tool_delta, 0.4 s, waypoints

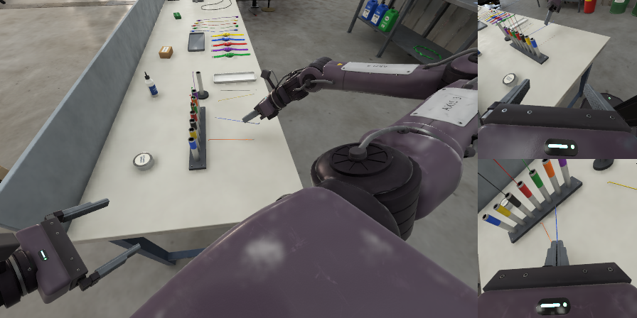R 29 463 529, -72 69 8, 38 29 88, 1. L -247 381 111, 50 56 66, 68 23 -70, 110. Camera 549, 0 80 59, 100 0 0

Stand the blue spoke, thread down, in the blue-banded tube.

R534440473494490552499 L500500500500500500500
